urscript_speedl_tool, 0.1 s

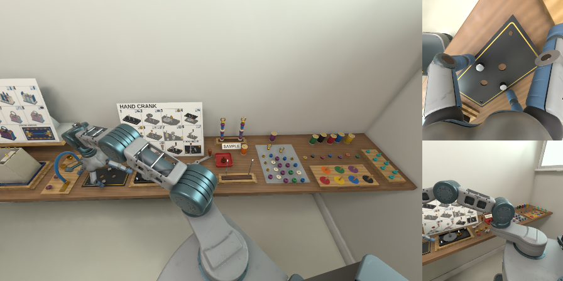R -526 719 483, 0 100 0, -3 0 100, 101, tips 0 -60 157, 124 0 138, 0 60 157, -124 0 138. Base. Head -43 45. Camera 742, 0 71 71, 100 0 0

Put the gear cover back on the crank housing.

speedl(in_tool([-0.003, -0.003, 0.013, 0.00, 0.00, 0.00]), a=5)
rq_move(94)
set_thumb([0.000, 0.000, 0.000])
set_index([0.000, 0.000, 0.000])
set_middle([0.000, 0.000, 0.000])
set_ring([0.000, 0.000, 0.000])
set_base([0.000, 0.000, 0.00])
set_head([0.00, 0.00])
